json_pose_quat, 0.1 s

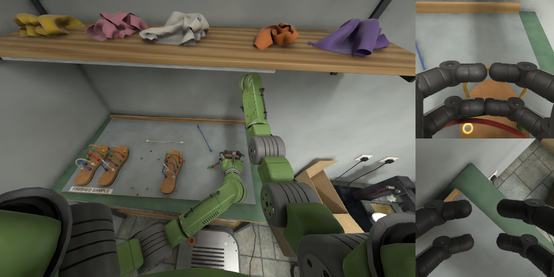R 750 -219 179, 29 -30 -91, -72 -70 0, 21, tips 19 -18 131, 18 19 131, -18 19 130, -18 -19 130. L 501 -91 114, 90 -5 -44, -5 -100 0, 1, tips 19 11 127, 18 -6 126, -18 -7 126, -18 7 126. Base. Camera 109 4 730, 62 4 -78, 6 -100 0
{"right": {"position": [0.750, -0.219, 0.179], "rotation": [0.085, 0.900, -0.378, 0.199], "gripper": 0.021, "thumb": [0.019, -0.018, 0.131], "index": [0.018, 0.019, 0.131], "middle": [-0.018, 0.019, 0.130], "ring": [-0.018, -0.019, 0.130]}, "left": {"position": [0.501, -0.091, 0.114], "rotation": [0.015, 0.847, -0.021, 0.531], "gripper": 0.001, "thumb": [0.019, 0.011, 0.127], "index": [0.018, -0.006, 0.126], "middle": [-0.018, -0.007, 0.126], "ring": [-0.018, 0.007, 0.126]}, "base": [0.000, 0.000, 0.000]}

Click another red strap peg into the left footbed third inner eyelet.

{"right": {"middle": [-0.018, 0.018, 0.131]}, "left": {"position": [0.495, -0.089, 0.112], "rotation": [0.010, 0.847, -0.013, 0.531], "gripper": 0.007, "thumb": [0.019, 0.015, 0.131], "index": [0.018, -0.014, 0.131], "middle": [-0.018, -0.015, 0.131], "ring": [-0.018, 0.015, 0.131]}, "base": [0.000, 0.000, -0.001]}
